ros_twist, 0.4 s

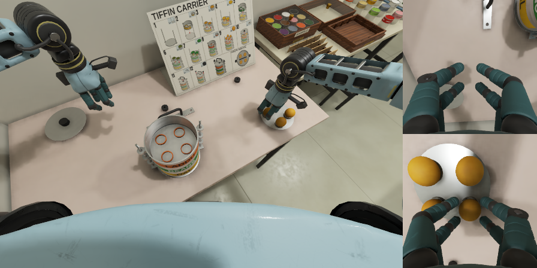R 494 -261 32, 0 0 -100, -69 73 0, 32, tips 19 -24 131, 19 24 131, -19 24 131, -19 -24 131. L 443 300 160, 0 0 -100, -91 -40 0, 18, tips 18 18 131, 19 -17 131, -19 -17 131, -19 17 131. Base. Head 0 63. Camera 117 0 576, 45 0 -89, 0 -100 0

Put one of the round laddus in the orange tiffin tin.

right_twist: {linear: {x: 0.000, y: 0.000, z: -0.001}, angular: {x: 0.00, y: 0.00, z: 0.00}}
right_gripper: {position: 0.024}
right_thumb: {thumb_x: 0.000, thumb_y: 0.011, thumb_z: 0.000}
right_index: {index_x: 0.000, index_y: -0.013, index_z: 0.000}
right_middle: {middle_x: 0.000, middle_y: -0.013, middle_z: -0.001}
right_ring: {ring_x: 0.000, ring_y: 0.013, ring_z: 0.000}
left_twist: {linear: {x: 0.000, y: 0.000, z: 0.000}, angular: {x: 0.00, y: 0.00, z: 0.00}}
left_gripper: {position: 0.018}
left_thumb: {thumb_x: 0.000, thumb_y: 0.000, thumb_z: 0.000}
left_index: {index_x: 0.000, index_y: 0.000, index_z: 0.000}
left_middle: {middle_x: 0.000, middle_y: 0.000, middle_z: 0.000}
left_ring: {ring_x: 0.000, ring_y: 0.000, ring_z: 0.000}
cmd_vel: {linear: {x: 0.000, y: 0.000}, angular: {z: 0.000}}
head: {pan: 0.00, tilt: 0.00}
